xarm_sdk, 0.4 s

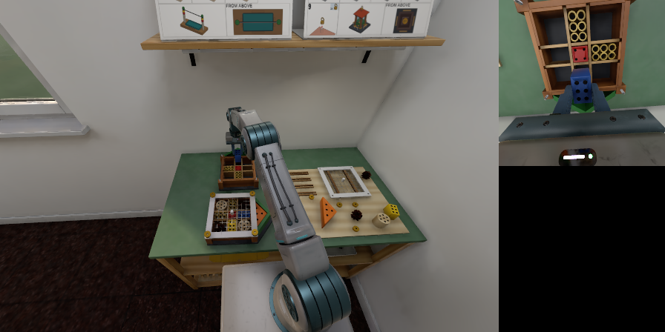R 728 156 138, 0 0 -100, 1 100 0, 32. Base. Camera 4 144 771, 69 -5 -72, -7 -100 0
arm.set_servo_cartesian([728.0, 155.9, 138.1, 179.9, 0.0, 179.2])
arm.set_gripper_position(250)
base.move(0.0, 0.0, 0.0)

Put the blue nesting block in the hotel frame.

arm.set_servo_cartesian([727.6, 157.1, 117.0, 180.6, 0.0, 178.6])
arm.set_gripper_position(171)
base.move(0.2, 0.0, 0.0)
